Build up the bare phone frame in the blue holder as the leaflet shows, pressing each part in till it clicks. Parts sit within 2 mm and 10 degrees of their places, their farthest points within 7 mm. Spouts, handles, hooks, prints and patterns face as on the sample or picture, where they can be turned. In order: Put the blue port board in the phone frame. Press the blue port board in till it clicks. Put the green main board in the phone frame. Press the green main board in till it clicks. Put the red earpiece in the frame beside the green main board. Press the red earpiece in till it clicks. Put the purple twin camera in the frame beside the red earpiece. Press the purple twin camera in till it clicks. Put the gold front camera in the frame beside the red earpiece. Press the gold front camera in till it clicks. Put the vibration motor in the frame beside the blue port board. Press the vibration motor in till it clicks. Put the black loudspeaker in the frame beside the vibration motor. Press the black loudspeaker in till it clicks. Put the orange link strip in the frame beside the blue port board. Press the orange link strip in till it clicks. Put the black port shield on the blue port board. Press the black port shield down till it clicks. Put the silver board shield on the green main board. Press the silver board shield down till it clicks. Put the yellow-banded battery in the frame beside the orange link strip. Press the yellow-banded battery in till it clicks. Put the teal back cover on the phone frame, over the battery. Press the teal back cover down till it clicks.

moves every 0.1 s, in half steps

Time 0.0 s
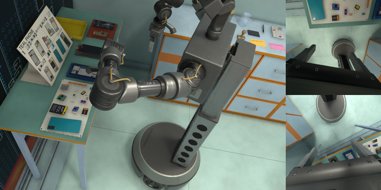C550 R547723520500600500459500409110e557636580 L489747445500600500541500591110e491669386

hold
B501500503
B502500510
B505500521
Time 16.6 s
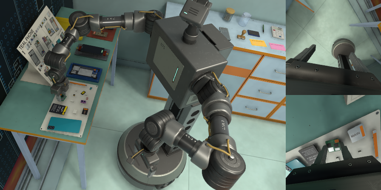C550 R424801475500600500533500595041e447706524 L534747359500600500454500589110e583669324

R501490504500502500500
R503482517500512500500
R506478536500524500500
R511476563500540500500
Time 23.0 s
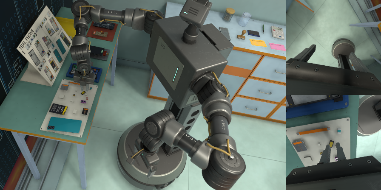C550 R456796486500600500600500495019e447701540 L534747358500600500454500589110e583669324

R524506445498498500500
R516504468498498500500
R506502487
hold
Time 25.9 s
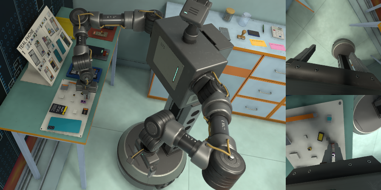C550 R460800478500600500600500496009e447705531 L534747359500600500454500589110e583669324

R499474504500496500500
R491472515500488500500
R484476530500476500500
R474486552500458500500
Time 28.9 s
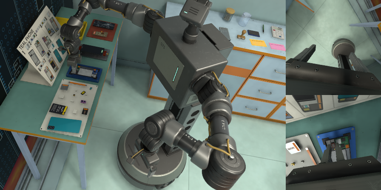C550 R434798528500600500513500599010e457695573 L534747359500600500454500589110e582669324

R501498494
R501500492
R501500494
R503504496
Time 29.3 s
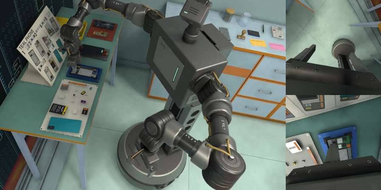C550 R434798527500600500513500599000e456695572 L534747359500600500454500589110e582669324

R502510498
R500518500
R500522502
R500528502
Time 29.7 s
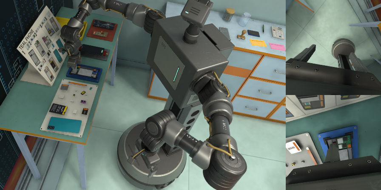C550 R434799527499600500513500599000e456696572 L535747358500600500454500589110e582669324

R500532502
hold
R500532502
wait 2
R500524502
R500514502
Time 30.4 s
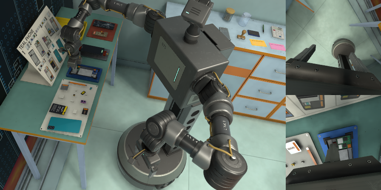C550 R434799527499600501513500599000e456696572 L535747358500600500454500589110e582669324

R500500502
R500484500498502500539
R504470491500508500500
R508464477500516500500
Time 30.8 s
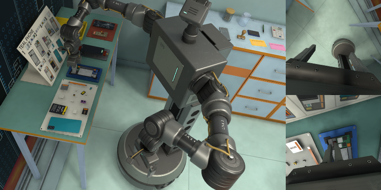C550 R435796526500600500515500599016e456695573 L534747359500600500454500589110e583669324

R516474456500534500500
R524488435500550500500e481496460
R530500412500568500500e469504433
R537504395500582500500e467512415
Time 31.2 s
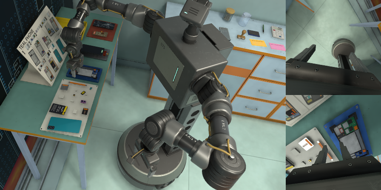C550 R439793513500600500547500588039e453694564 L534747359500600500454500589110e583669324

R544506382500592500500e468518405
R546506382500594500500
R544510382500594500500
R541510387500590500500
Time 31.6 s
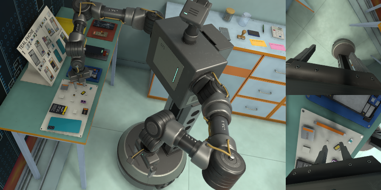C550 R449794489500600500592500540039e447698543 L534747358500600500454500589110e583669324

R536510403500578500500
R528508424500562500500
R520506447498544500500
R512504468498528500500e502506468
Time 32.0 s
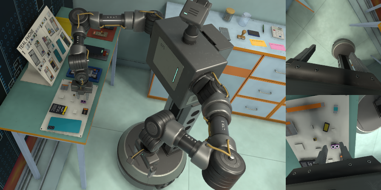C550 R455796472500600500600500494039e447703526 L534747358500600500454500589110e583669324

R506502487e501498484
R503502496
hold
R500500500500500500500
hold
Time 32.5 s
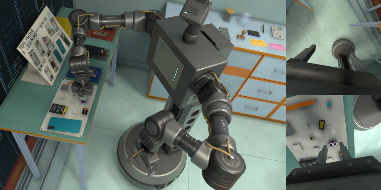C550 R456797470500600500599500489039e447703524 L534747359500600500454500589110e583669324

hold
R500506502
R498512502
R498514500
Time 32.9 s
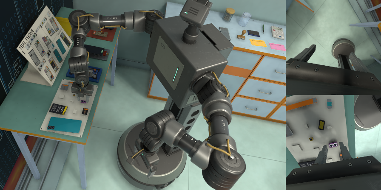C550 R456798470500600500599500489039e447704524 L534747359500600500454500589110e583669324

R500512500
R500510500
R500506500
R500504500
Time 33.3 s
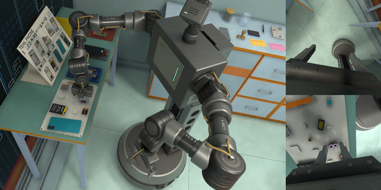C550 R456800470500600500599500489039e447705524 L534747359500600500454500589110e583669324

hold
R500500500500500500485
hold
hold
hold
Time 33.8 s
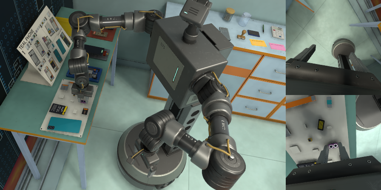C550 R456800470500600500599500489029e447705524 L534747359500600500454500589110e583669324

hold
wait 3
R500496502
R499490504
R493484517
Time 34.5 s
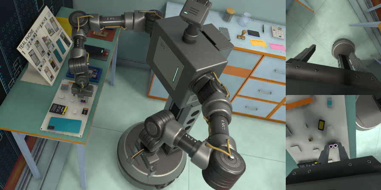C550 R455799470500600500599500489029e447705524 L534747359500600500454500589110e583669324

R486480532
R477480557500502500500
R467482579
R457490600
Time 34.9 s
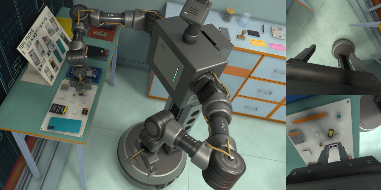C550 R452796479500600500599500488029e447702536 L534747358500600500454500589110e583669324

R453496615e515480608
R450502621
R450504621
R453506613500502500500
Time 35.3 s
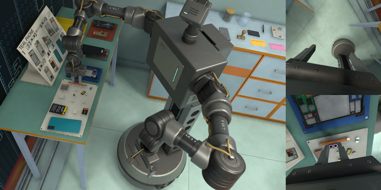C550 R440795506500600500599500488029e451699559 L534747359500600500454500589110e583669324

R459508600
R467508579
R476506557
R486504532
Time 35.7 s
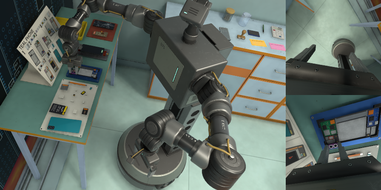C550 R433797523500600500599500487029e456699571 L534747359500600500454500589110e583669324

R494502513
hold
hold
hold
R500504498
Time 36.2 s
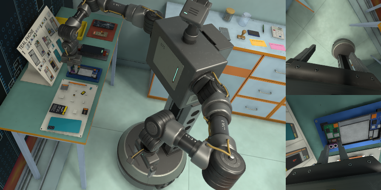C550 R432797525500600500599500487029e457699572 L534747359500600500454500589110e583669324

R500508498
hold
R500504500500500500510
R502502500500500500505
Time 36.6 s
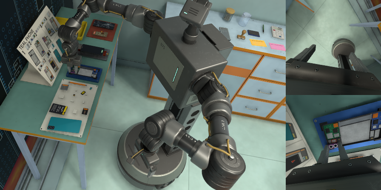C550 R432798524500600500599500487030e456700572 L534747359500600500454500589110e583669324

hold
R500500500
hold
R500498500
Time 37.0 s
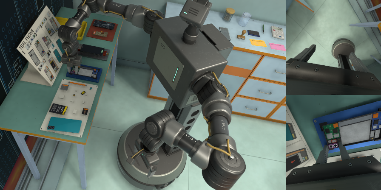C550 R432799524500600500599500487034e456700572 L534747359500600500454500589110e583669324

R500496500500500500466e498492498
R500496500
R502498502
R503500505
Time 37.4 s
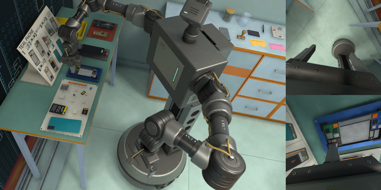C550 R432798525500600500599500487000e456699572 L534747359500600500454500589110e582669324

R501500506
hold
R499500504
R502504502
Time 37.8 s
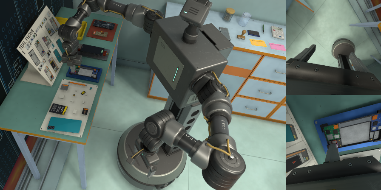C550 R432798526500600500599500487000e457699572 L534747359500600500454500589110e583669324

R502510500
R500518500
R500524500
R500528500
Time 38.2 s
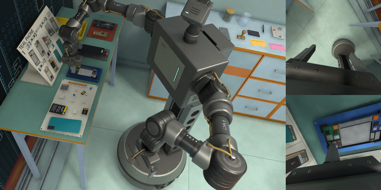C550 R432799526500600500599500487000e457700572 L535747358500600500454500589110e582669324

R500532500
R500534502
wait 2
R500526502
R500516502
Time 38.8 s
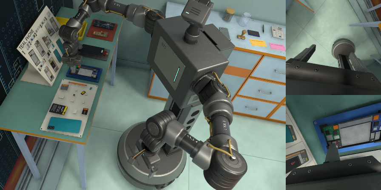C550 R432799526499600500599501487000e457700572 L535747358500600500454500589110e582669324

R500502500
R498486498500500500520
R500472490
R506464479
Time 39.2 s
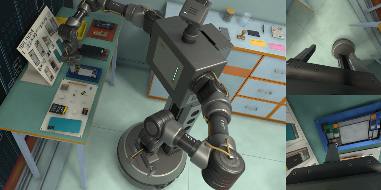C550 R432796524500600500599500487000e457699573 L534747359500600500454500589110e583669324

R510476455
R512490433e476494451
R514502409e468498427
R518506391500502500500
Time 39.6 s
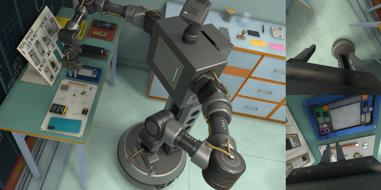C550 R435793512500600500599500487017e452697563 L534747359500600500454500589110e583669324

R521510384
R523510386
R520510402
R517510420500502500500
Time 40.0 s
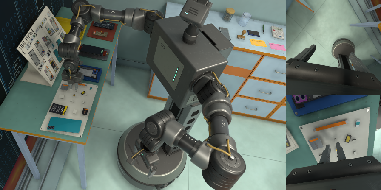C550 R439795489500600500599500487020e447701543 L534747358500600500454500589110e583669324

R509506449
R506504469
R502502486
hold
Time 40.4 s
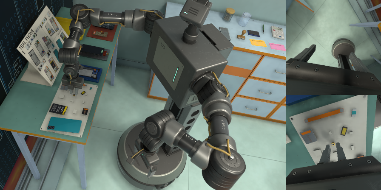C550 R441797481500600500599500486020e447702535 L534747359500600500454500589110e583669324

hold
R500506500
R498512500e500502498
R500516500e500502498
R500514500500502500500
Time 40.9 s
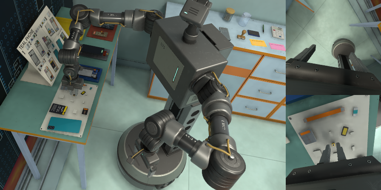C550 R441799481500600500599500486020e447703534 L534747359500600500454500589110e583669324

R500512500
hold
R500502500
hold
R500500500500500500487
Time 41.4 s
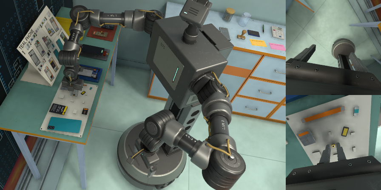C550 R441800481500600500599500485020e447704534 L534747359500600500454500589110e583669324

hold
hold
hold
hold
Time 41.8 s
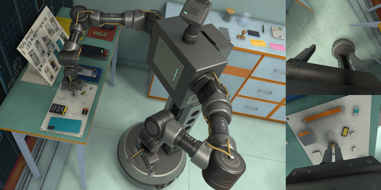C550 R441800481500600500599500485010e447704534 L534747359500600500454500589110e583669324

hold
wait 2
R500496502
R499490504
R498484514
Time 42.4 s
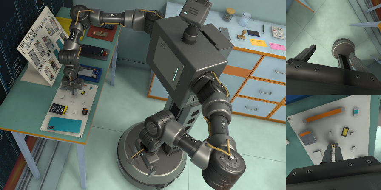C550 R440799481500600500599500485010e447703534 L534747359500600500454500589110e583669324

R495480530
R491480551500498500500
R486482569
R482490588
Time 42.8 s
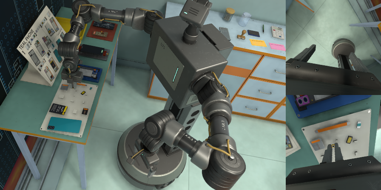C550 R438795492499600500599501486010e448700544 L534747358500600500454500589110e583669324

R480496600
R478502608500498498500e523488585
R479504606
R480506598500498500500
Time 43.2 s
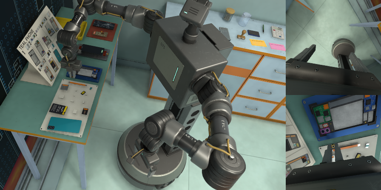C550 R434795512500600500599500487010e452698562 L534747359500600500454500589110e583669324

R482508588
R485508570
R489506551
R493504527
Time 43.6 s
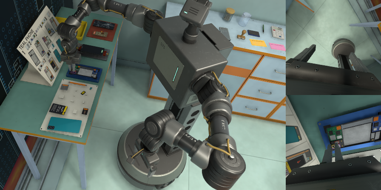C550 R430797528500600500599500487010e457699573 L534747359500600500454500589110e583669324

R498504512
hold
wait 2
R500502500
R500506500
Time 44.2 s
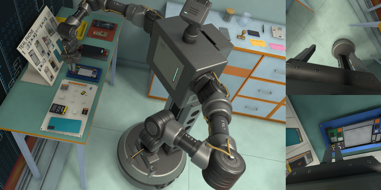C550 R430797529500600500599500487010e457699574 L534747359500600500454500589110e583669324

R500506500
R500504500500498500505
hold
hold
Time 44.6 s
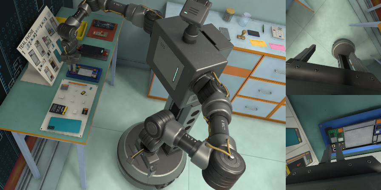C550 R430798529500600500599500488015e457699574 L534747359500600500454500589110e583669324

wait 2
R500498500
R500496500500500500485
R504498501
R508500503
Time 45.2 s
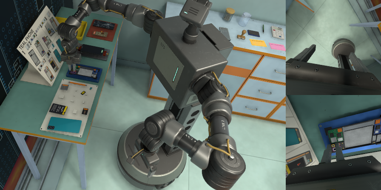C550 R430798529500600500599500488007e457699574 L534747359500600500454500589110e583669324

R509500506
R507500505
R506504503
R502510500
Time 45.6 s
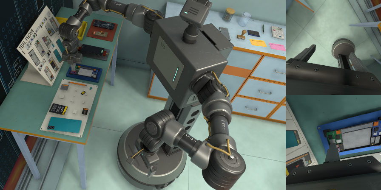C550 R432798530500600500599500488000e458699575 L534747359500600500454500589110e583669324

R500516500
R500522500
R500528500
R500532500
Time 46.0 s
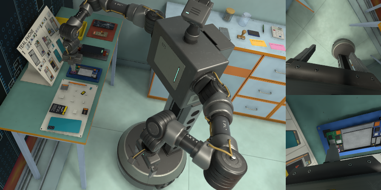C550 R432799530499600500599501488000e458700575 L535747358500600500454500589110e582669324

R500534500
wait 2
R500526500
R500516500
R500502500e502494502
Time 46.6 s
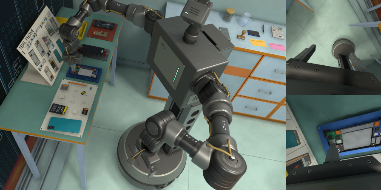C550 R432799530500600501599500488000e458700575 L535747359500600500454500589110e583669324

R500486498498500500521e503484507
R508470491498502500500
R517464483500504500500
R530474467500506500500
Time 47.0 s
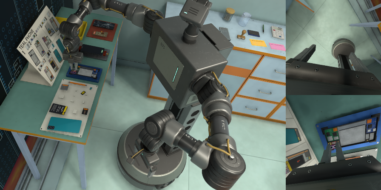C550 R434794527500600500599500486021e458697575 L535747359500600500454500589110e583669324

R545492451500506500500
R561502434500510500500
R571508421500512500500
R578510415500514500500e470510431
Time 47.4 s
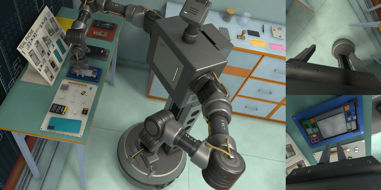C550 R447794513500600500598500478021e455699569 L534747359500600500454500589110e583669324

R578510415500514500500
R566508427500512500500
R553508443500508498500
R536508460498506498500
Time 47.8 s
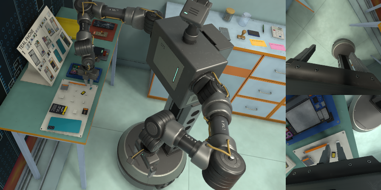C550 R460796498500600500596500471021e450702553 L534747358500600500454500589110e583669324

R523506476
R512502490500502500500
hold
R500500500
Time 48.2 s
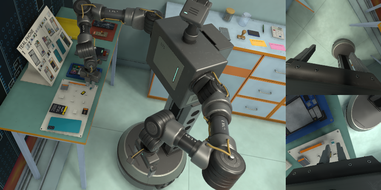C550 R463796496500600500595500470021e449703549 L534747359500600500454500589110e583669324

hold
hold
R498504502
R498510500
R498516500
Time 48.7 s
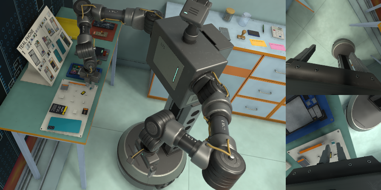C550 R462798496500600500595500470021e449703550 L534747359500600500454500589110e583669324

R500520500
R500520500
R502516500
R500510500
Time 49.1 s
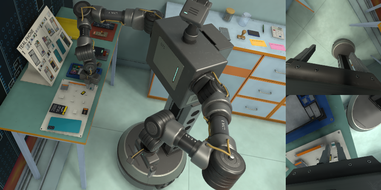C550 R462802496500600500595500470021e449706549 L534747359500600500454500589110e583669324

hold
R500502500
hold
R500500500500500500487
hold
